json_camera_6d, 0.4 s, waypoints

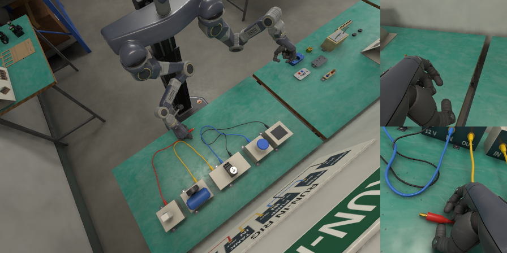R -3 39 1078, 43 17 89, 48 79 -38, 12, tips 18 28 107, 17 66 108, 6 44 74, -10 40 66, -21 39 59. L 498 -345 922, 3 69 73, -97 -15 17, 14, tips 17 -26 107, 17 -67 108, 6 -43 74, -10 -40 66, -22 -39 59. Base. Camera 1004, -11 -38 -92
{"right": {"position": [-0.003, 0.039, 1.078], "rotation": [0.765, -0.587, -0.265, 0.475, 0.792, -0.383], "gripper": 0.012, "thumb": [0.018, 0.028, 0.107], "index": [0.017, 0.066, 0.108], "middle": [0.006, 0.044, 0.074], "ring": [-0.010, 0.040, 0.066], "little": [-0.021, 0.039, 0.059]}, "left": {"position": [0.498, -0.345, 0.922], "rotation": [-0.227, 0.711, -0.666, -0.974, -0.147, 0.175], "gripper": 0.014, "thumb": [0.017, -0.026, 0.107], "index": [0.017, -0.067, 0.108], "middle": [0.006, -0.043, 0.074], "ring": [-0.010, -0.040, 0.066], "little": [-0.022, -0.039, 0.059]}, "base": [0.000, 0.000, 0.000]}

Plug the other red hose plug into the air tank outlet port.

{"right": {"position": [0.003, 0.034, 1.079], "rotation": [0.751, -0.611, -0.251, 0.505, 0.776, -0.378], "gripper": 0.012, "thumb": [0.017, 0.027, 0.107], "index": [0.017, 0.067, 0.108], "middle": [0.006, 0.044, 0.074], "ring": [-0.010, 0.040, 0.066], "little": [-0.021, 0.039, 0.059]}, "left": {"position": [0.498, -0.345, 0.922], "rotation": [-0.224, 0.713, -0.665, -0.974, -0.144, 0.174], "gripper": 0.014, "thumb": [0.017, -0.027, 0.106], "index": [0.017, -0.068, 0.108], "middle": [0.006, -0.043, 0.074], "ring": [-0.010, -0.040, 0.065], "little": [-0.021, -0.039, 0.059]}, "base": [0.000, 0.000, 0.001]}
